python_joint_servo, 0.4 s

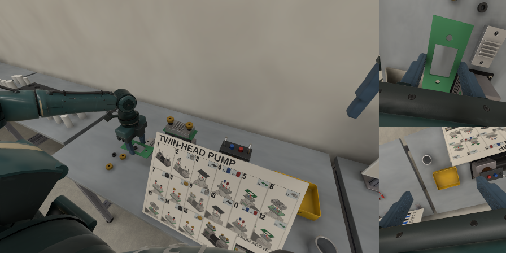R joints 135 35 -103 99 -52 98 -118, 393 -136 477, 0 0 -100, 0 100 0, 110. L joints 84 79 -103 100 86 -72 -64, 398 438 129, -1 0 -100, 100 5 -1, 55. Torso joints 452. Base. Head 29 40. Camera 104 41 609, 67 37 -64, 48 -88 0
right.servo_j([2.355, 0.607, -1.804, 1.721, -0.911, 1.711, -2.058])
right.gripper.move(0.110)
left.servo_j([1.459, 1.370, -1.791, 1.748, 1.494, -1.258, -1.124])
left.gripper.move(0.055)
torso.move(0.452)
base.move(0.000, 0.000, 0.000)
head.move(0.498, 0.700)

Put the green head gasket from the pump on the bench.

right.servo_j([2.354, 0.608, -1.805, 1.723, -0.912, 1.710, -2.057])
left.servo_j([1.331, 1.244, -1.938, 1.600, 1.463, -0.985, -1.115])
left.gripper.move(0.047)
